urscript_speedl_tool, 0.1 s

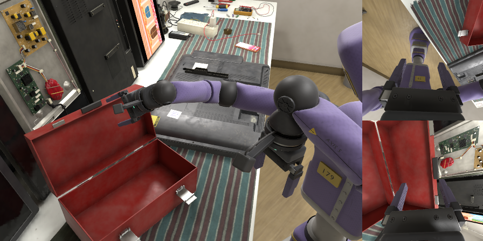R -184 537 719, -80 54 25, -41 -81 42, 68. L 175 434 384, 0 100 0, -49 0 87, 68. Camera 890, 1 62 78, 100 -1 0

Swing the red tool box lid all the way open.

speedl(in_tool([0.043, -0.044, -0.079, 0.00, 0.00, 0.00]), a=5) # right
rq_move(1) # right
speedl(in_tool([0.000, 0.000, 0.000, 0.00, 0.00, 0.00]), a=5) # left
rq_move(0) # left
